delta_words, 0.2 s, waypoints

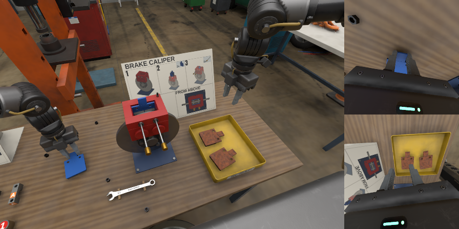R 220 403 438, 0 100 0, 48 0 -88, 40. L -412 599 306, 9 98 -16, 87 0 49, 26. Base. Camera 616, 0 75 66, 100 0 0

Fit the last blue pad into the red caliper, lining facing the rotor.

R right 0 L right 5 up 28 near 10 tipnear 4 tipright 2 close 3 B500500500
